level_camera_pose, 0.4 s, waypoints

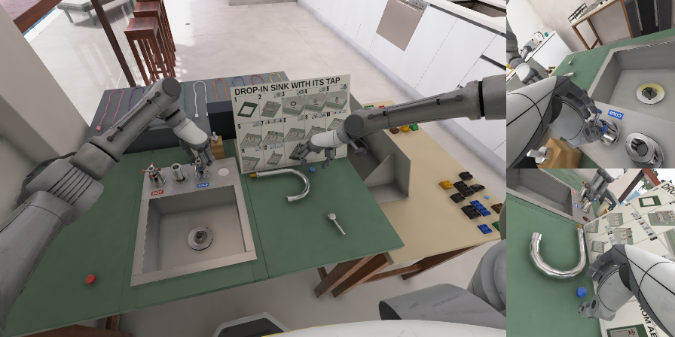R 218 600 521, 0 100 0, -95 0 31, 51, tips 13 17 134, 25 84 135, 7 85 135, -11 43 71. L -182 567 499, 1 100 -2, -89 2 46, 27, tips 15 -28 134, 26 -70 136, 7 -71 135, -11 -47 60. Base. Head -12 50. Camera 1496, 0 77 64, 100 0 0
R554650380500600500405500531051t500500500i500500500m500500500r500500500 L454642375501600498411502546027t500500500i500500500m500500500r500500500 B500500500 E500500

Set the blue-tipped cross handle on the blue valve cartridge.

R555650380501600500405500531052r500500499 L454642375501600498411502546033t499504500i500495500m500495500 E499499
